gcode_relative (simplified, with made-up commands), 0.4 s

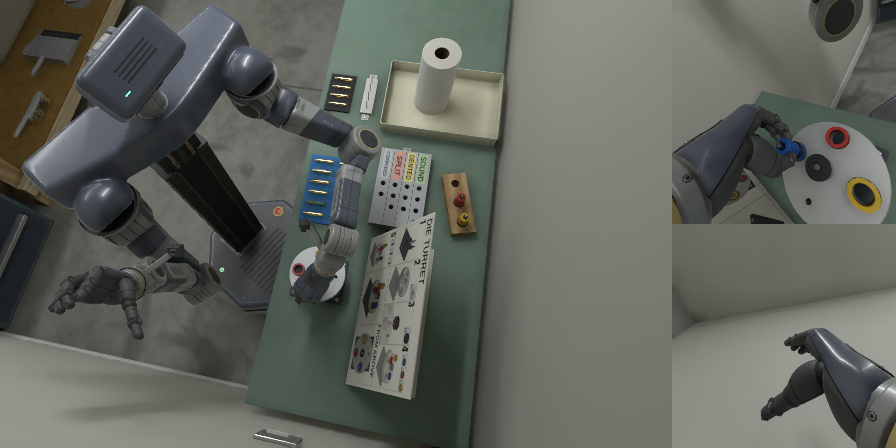R 350 -303 617, 82 -26 50, -52 -1 85, 96, tips 15 -12 123, 21 106 124, 4 106 125, -13 107 122, -28 104 102. L 443 -34 111, 0 1 -100, 8 100 1, 18, tips 17 -30 124, 23 -62 124, 6 -64 124, -9 -40 60, -21 -40 54. Base. Camera 700 -117 1271, -26 21 -94, 75 66 -6

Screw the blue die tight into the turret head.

T1 G91 G1 X0.3 Y-0.1 Z-0.1
T2 G91 G1 X0.6 Y0.5 Z-0.1 A-0.3 B0.0 C-47.7 S3.3
T2 M100 (thumb) -1.0 6.0 2.1
T2 M100 (index) 0.9 -4.0 1.1
T2 M100 (middle) 0.3 -3.9 1.1
T2 M100 (ring) -0.9 -0.8 -1.6
T2 M100 (little) -0.3 -0.9 -1.2
